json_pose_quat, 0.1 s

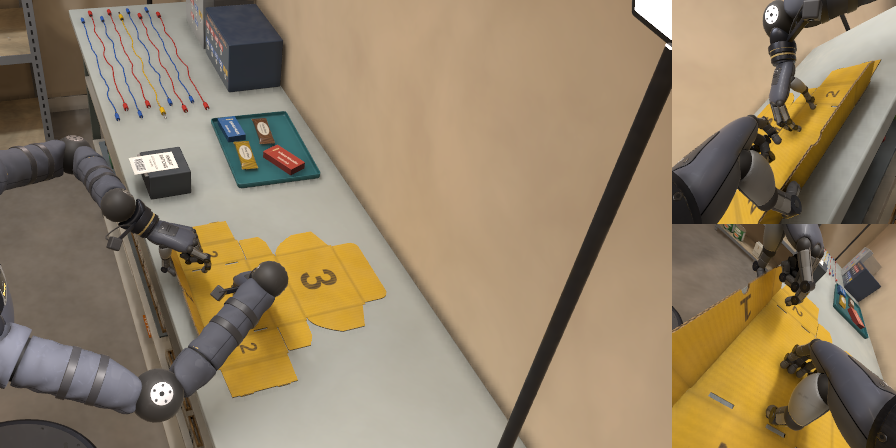R 599 -86 17, 2 1 -100, -1 100 1, 57, tips 15 11 124, 21 83 125, 4 82 125, -12 83 122, -27 85 109. L 504 24 60, 27 -16 -95, -82 48 -32, 39, tips 16 -9 113, 15 -82 114, 6 -44 74, -10 -40 66, -21 -39 59. Base. Camera 215 -1194 1260, 36 68 -64, 92 -39 10
{"right": {"position": [0.599, -0.086, 0.017], "rotation": [0.008, -0.005, 1.000, 0.003], "gripper": 0.057, "thumb": [0.015, 0.011, 0.124], "index": [0.021, 0.083, 0.125], "middle": [0.004, 0.082, 0.125], "ring": [-0.012, 0.083, 0.122], "little": [-0.027, 0.085, 0.109]}, "left": {"position": [0.504, 0.024, 0.060], "rotation": [0.081, -0.493, 0.855, -0.138], "gripper": 0.039, "thumb": [0.016, -0.009, 0.113], "index": [0.015, -0.082, 0.114], "middle": [0.006, -0.044, 0.074], "ring": [-0.010, -0.040, 0.066], "little": [-0.021, -0.039, 0.059]}, "base": [0.000, 0.000, 0.000]}

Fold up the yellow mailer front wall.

{"right": {"position": [0.599, -0.087, -0.005], "rotation": [0.000, -0.004, 1.000, 0.000], "gripper": 0.042, "thumb": [0.017, 0.017, 0.124], "index": [0.020, 0.085, 0.126], "middle": [0.005, 0.082, 0.126], "little": [-0.027, 0.086, 0.109]}, "left": {"position": [0.540, 0.024, 0.062], "rotation": [0.060, -0.496, 0.859, -0.110], "gripper": 0.036, "thumb": [0.015, -0.012, 0.112], "middle": [0.006, -0.043, 0.073], "little": [-0.021, -0.039, 0.060]}}
